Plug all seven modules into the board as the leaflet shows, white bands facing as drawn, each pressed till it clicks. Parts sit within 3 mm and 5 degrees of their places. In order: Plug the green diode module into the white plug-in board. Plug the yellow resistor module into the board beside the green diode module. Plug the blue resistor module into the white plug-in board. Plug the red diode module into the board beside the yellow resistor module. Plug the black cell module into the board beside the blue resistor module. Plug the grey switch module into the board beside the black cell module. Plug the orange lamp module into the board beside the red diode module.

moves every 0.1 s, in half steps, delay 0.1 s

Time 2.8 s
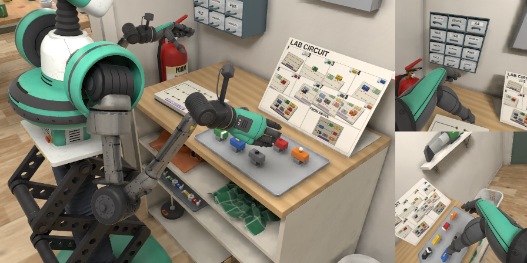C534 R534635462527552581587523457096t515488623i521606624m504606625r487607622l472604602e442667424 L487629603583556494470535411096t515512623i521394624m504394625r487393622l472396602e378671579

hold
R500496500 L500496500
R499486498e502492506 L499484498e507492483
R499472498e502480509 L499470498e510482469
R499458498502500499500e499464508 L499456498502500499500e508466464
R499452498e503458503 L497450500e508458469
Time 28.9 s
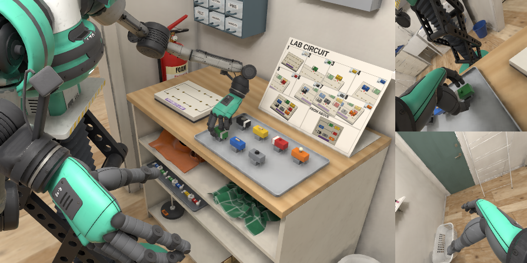C534 R483589339576552540532523408096t515488623i521606624m504606625r487607622l472604602e398624379 L515683527500600500580500560037t515479625i524428625m506427625r490460566l479461560e461608548

Lt500488500i500512500m500512500
Lt500498500i500501500m500502500
Lt500493497i499503498m500502498r500500499l500500499
Lt501485494i498506497m500505496r500500497l500500497
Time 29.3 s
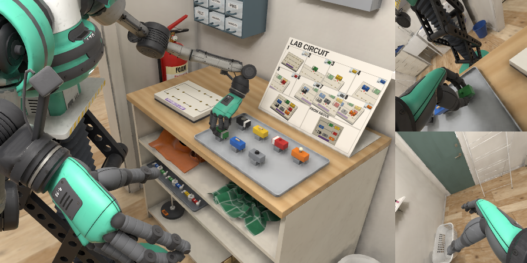C534 R483589339576552540532523408096t515488623i521606624m504606625r487607622l472604602e398624379 L515683527500600500580500560023t515473625i524436626m506435626r490460566l479461560e461608548

Lt502480493i498510497m499509496
L500484500r500500497l501500497
L500458500t502482495r500500497
L498436504498490501500m500509497r500500497l501499498
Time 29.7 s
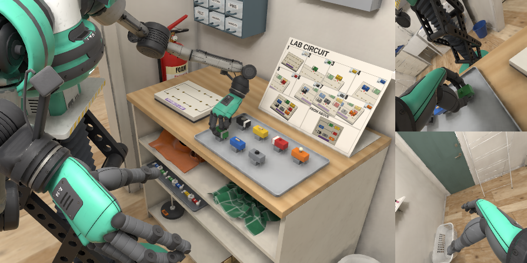C534 R483589339576552540532523408096t515488623i521606624m504606625r487607622l472604602e398624379 L515682527500600500580500560021t515471624i524435625m506435625r490460563l479461557e460608548

L498428510498476501500r500500497l500500498
L496434520500458500500
L495448534500444500500r500499497l500500498
L491466548498434501500
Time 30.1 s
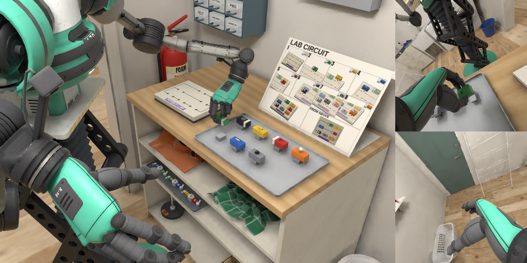C534 R483589339576552540532523408096t515488623i521606624m504606625r487607622l472604602e398624379 L515669528500600500570500571021t515471624i523436625m506435625r490460560l479460554e455606555

L491482556498432501500
L489492560500432500500r500499498l500499498
L489498560500432500500
L489500560500432500500
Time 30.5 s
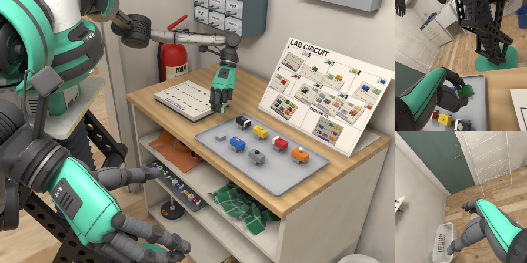C534 R483589339576552540532523408096t515488623i521606624m504606625r487607622l472604602e398624379 L513665539500600500532500595021t515471624i523436625m506435625r490459557l479460552e443605564

L491500559500432500500r499499499l500499500
L489500560500432500500
L489500560500432500500
L489500560500432500500
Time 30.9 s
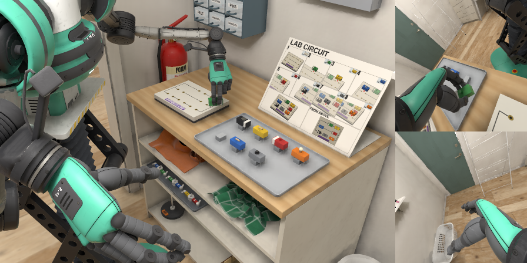C534 R483589339576552540532523408096t515488623i521606624m504606625r487607622l472604602e398624379 L511665551500600500484500599021t515471624i523436625m506435625r490458556l478458551e430604569

L491500559500432500500
L491500559500432500500
L490500562502432499500
L490500562502432499500
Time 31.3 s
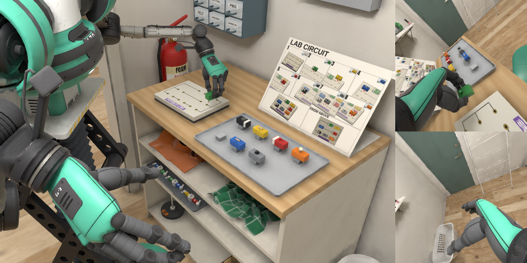C534 R483589339576552540532523408096t515488623i521606624m504606625r487607622l472604602e398624379 L509665563500600499441501581021t515471624i523436625m506435625r490458556l478458551e417604570

L491500559500432500500
L491498559501432502500e459512478
L491498559501432502500
L491500559502432499500
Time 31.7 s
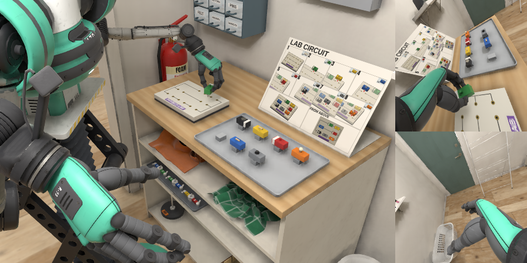C534 R483588339576552540532523408096t515488623i521606624m504606625r487607622l472604602e398624379 L507664577500600499408500539021t515471624i523436625m506435625r490458556l478458551e406606565

L489502560502432499500
L491500559501432502500
L492500560501432502500
L492500560501432502500
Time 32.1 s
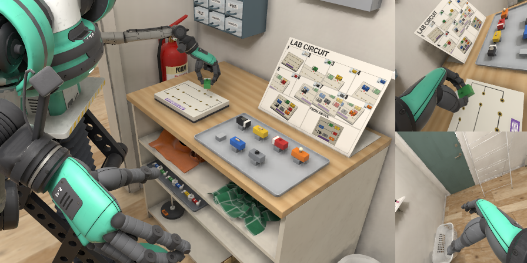C534 R483589339576552540532523408096t515488623i521606624m504606625r487607622l472604602e398624379 L505664589500600499400500493021t515471624i523436625m506435625r490458556l478458551e402610561

L492502560500432500500
L492508558501434502500
L492522552503438500500
L495536539501454502500
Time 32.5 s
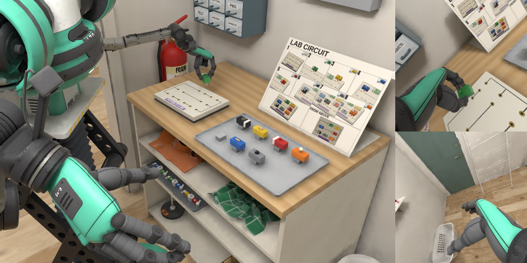C534 R483589339576552540532523408096t515488623i521606624m504606625r487607622l472604602e398624379 L503666601501600499414500449021t515471624i523436625m506435625r490458556l478458551e405615554

L497544524501476502500
L499538511
L500522503
hold
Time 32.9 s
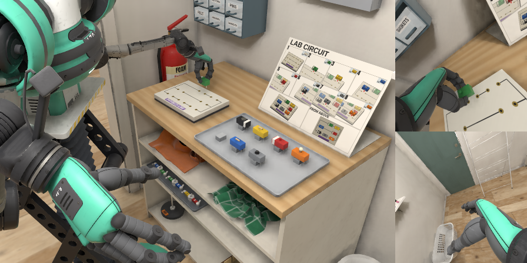C534 R483589339576552540532523408096t515488623i521606624m504606625r487607622l472604602e398624379 L502673606500600500423500436021t515471624i523436625m506435625r490458556l478458551e408618552

hold
hold
Lt501482495r500499500
hold
hold
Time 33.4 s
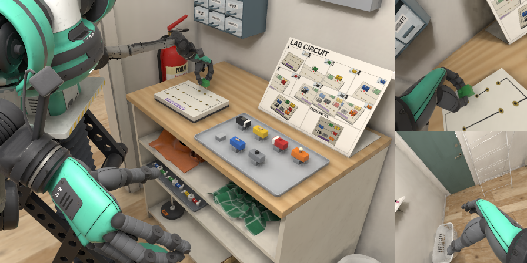C534 R483589339576552540532523408096t515488623i521606624m504606625r487607622l472604602e398624379 L502673606500600500423500437021t515471624i523436625m506435625r490457556l478458551e408618552

L496506495500498500500
L492510491500496500500
L489514491498494501500
L491512492
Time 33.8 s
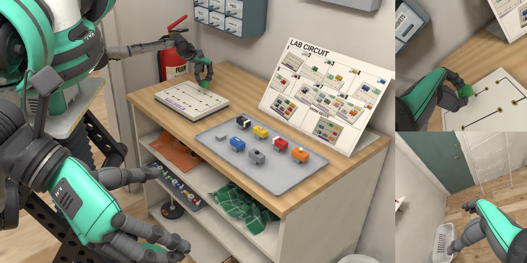C534 R483589339576552540532523408096t515488623i521606624m504606625r487607622l472604602e398624379 L501675605500600500424500436021t515471624i523436625m506435625r490457556l478458551e407618551

L495510497500496500500
L497506497
L500504500
L500506500
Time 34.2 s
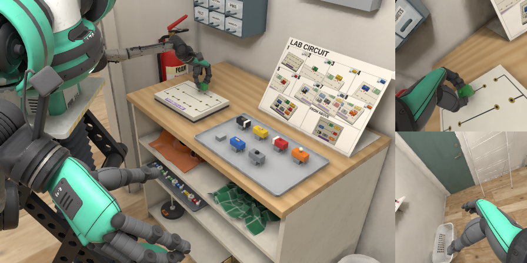C534 R483589339576552540532523408096t515488623i521606624m504606625r487607622l472604602e398624379 L500677604500600500425500433021t515471624i523436625m506435625r490457556l478458551e407619549

L500510500
L500512500
hold
L500506500
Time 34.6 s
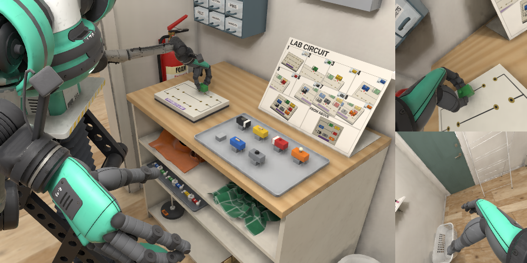C534 R483589339576552540532523408096t515488623i521606624m504606625r487607622l472604602e398624379 L500678604500600500425500434021t515471624i523436625m506435625r490457556l478458551e407619549

hold
hold
hold
L499510498t503473490i498515495m499514494
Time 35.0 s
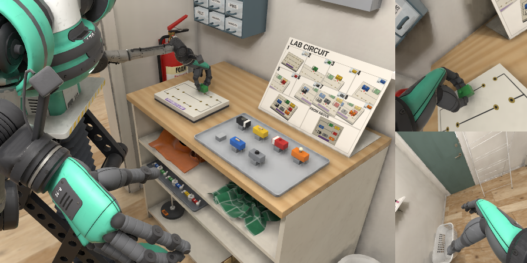C534 R483589339576552540532523408096t515488623i521606624m504606625r487607622l472604602e398624379 L500679604500600500425500434021t515471624i523436625m506435625r490457556l478458551e407619549

L499518498t504466485i498518493m499517492
L499526498t504464485i498519493m499518492
L499526498
L497524500t504465484
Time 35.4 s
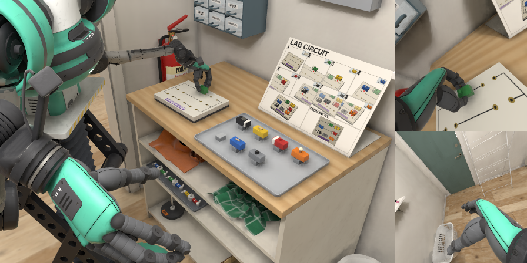C534 R483589338576552540532523408096t515488623i521606624m504606625r487607622l472604602e398624379 L501681604500600500425500434020t515471624i525437625m505436625r490457556l478458551e408620548

L497516500
L497506500
L499498498
L499494498
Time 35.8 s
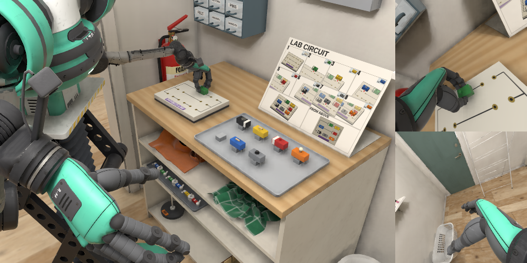C534 R483589338576552540532523408096t515488623i521606624m504606625r487607622l472604602e398624379 L500682604500600500425500434020t515471624i525436625m505436625r490457556l478458551e408620548

L499492498
hold
L500492500
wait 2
L500494500t503473490i497515495m500514494
L499492498t501490498i499505499m500505499
L499476498t500501500i500499500m500499500
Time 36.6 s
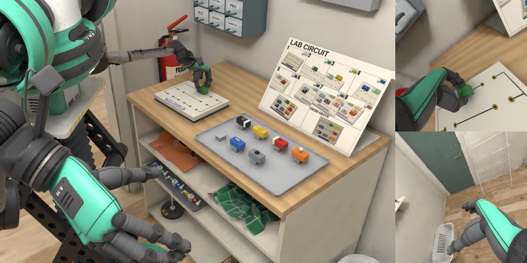C534 R483588339576552540532523408096t515488623i521606624m504606625r487607622l472604602e398624379 L500681604500600500425500433020t515471624i525436625m505435625r490457556l478458551e408620548

L497456497t500501500i500499500
L499432490497502497500t500502499i500499499m500499499
L504428478495502497500t500504500i500497500m500497500r500501501l500501501
L521440455492502494500t500509500i500491500m500491500r500500503l500500503
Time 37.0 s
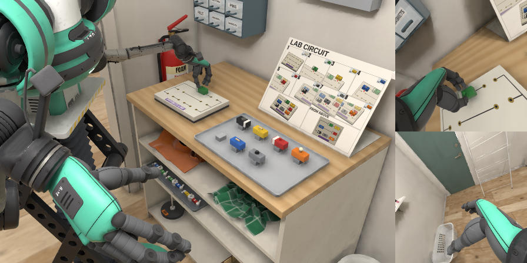C534 R483589339576552540532523408096t515488623i521606624m504606625r487607622l472604602e398624379 L500674603500600499425500434023t515472624i525434625m505434625r490457556l478458551e406619549

L539462429489502491500t500513500i499487500m501486500r500502505l500501504
L550482411488502486500t500515500i499485500m501484500r500501503
L554494404488502486500m501491500r500503504l501502504
L556498403487502488500m500496500r500502504
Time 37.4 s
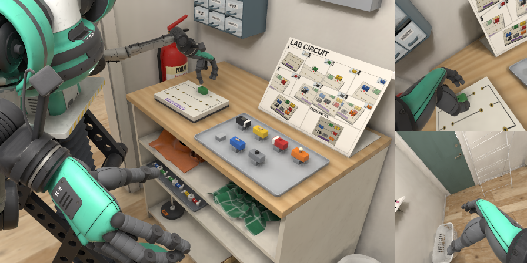C534 R483589339576552540532523408096t515488623i521606624m504606625r487607622l472604602e398624379 L508665588508599492424501435055t515488624i524418625m506417625r490459561l478459555e407622543

L556500406487502488500l501501503
L556500406487502488500r500500502
L556500406488502486500l500500502e522516465
L556500403488504486500r500499501e517508485
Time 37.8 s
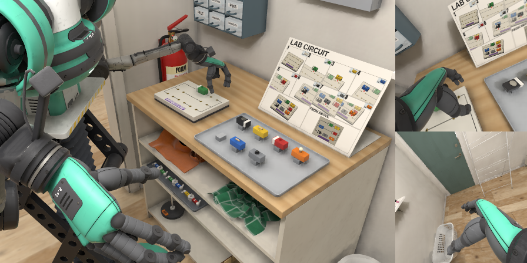C534 R483589339576552540532523408096t515488623i521606624m504606625r487607622l472604602e398624379 L518665571515598484423501436060t515491624i524416625m506416625r490461565l479461559e411625537

L554500404488504486500r500499501e518508487
L554500404485502486500e522506489
L556500406485502486500e525506486
L556502406487502488500e527502495
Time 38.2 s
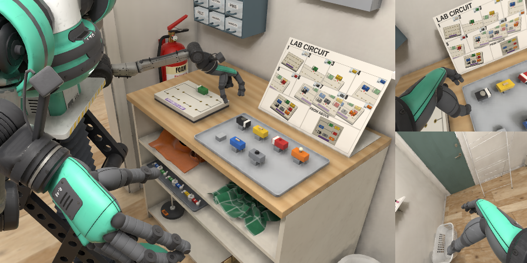C534 R483589339576552540532523408096t515488623i521606624m504606625r487607622l472604602e398624379 L529665551523594476422503437060t515491624i524416625m506415625r490460566l478461560e415627534

L554504407487502488500e530502492
L548510418488502489500e528502489
L538522432489502491500e523502496
L525532456493502492500e517500498
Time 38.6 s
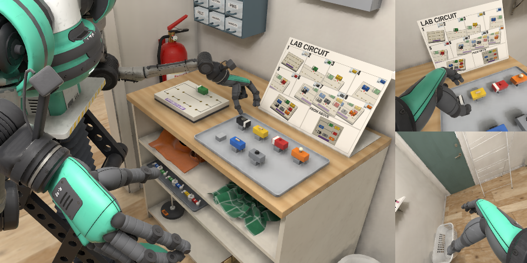C534 R483589339576552540532523408096t515488623i521606624m504606625r487607622l472604602e398624379 L540666533530590467422504438060t515491624i524416625m506415625r490460566l478461560e421627532

L513536475e509502495
L503524492
hold
hold
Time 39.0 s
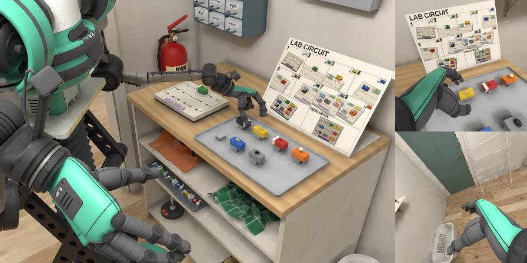C534 R483589339576552540532523408096t515488623i521606624m504606625r487607622l472604602e398624379 L544672526533588465421504438060t515491624i524416625m506415625r490460566l478461560e423627531

hold
hold
L514516501t500496501i500503500m500503500
L527534503t500494501i500505500m500505500
L528546502i500505500m500505500
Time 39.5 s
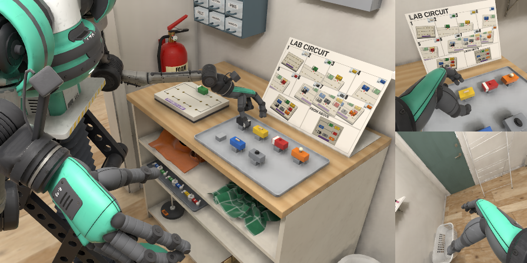C534 R483589339576552540532523408096t515488623i521606624m504606625r487607622l472604602e398624379 L545673526533588465421505438059t515490624i524416625m506416625r490460566l478461560e424627531

L518544503500498500500t500496500i500504500m500505500
L508536501t501497500m500502500l501500499
L504524502t501485497i499508499m500507498r500500498l501500498
L501512502t500498500i500502500m500502500r500500501l501500500
